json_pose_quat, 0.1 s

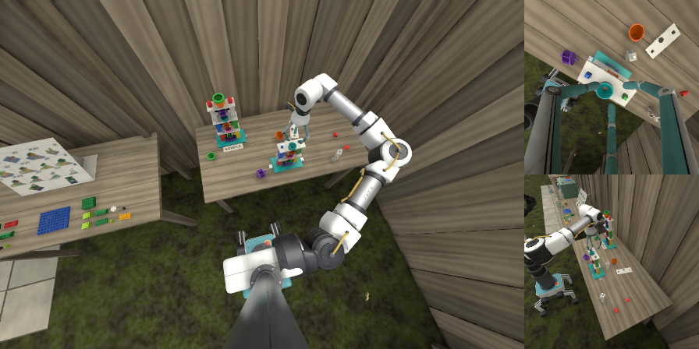R 570 -301 294, 1 1 -100, 6 -100 -1, 51, tips 0 -32 199, 27 16 199, -27 16 199. Base. Camera 110 -22 1083, 35 -8 -93, -23 -97 0
{"arm": {"position": [0.570, -0.301, 0.294], "rotation": [0.004, -0.999, -0.032, -0.003], "gripper": 0.051, "thumb": [0.000, -0.032, 0.199], "index": [0.027, 0.016, 0.199], "middle": [-0.027, 0.016, 0.199]}, "base": [0.000, 0.000, 0.000]}

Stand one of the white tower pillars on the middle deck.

{"arm": {"position": [0.620, -0.315, 0.309], "rotation": [0.004, -0.991, 0.134, -0.003], "gripper": 0.039, "thumb": [0.000, -0.029, 0.199], "index": [0.024, 0.014, 0.199], "middle": [-0.024, 0.014, 0.199]}}
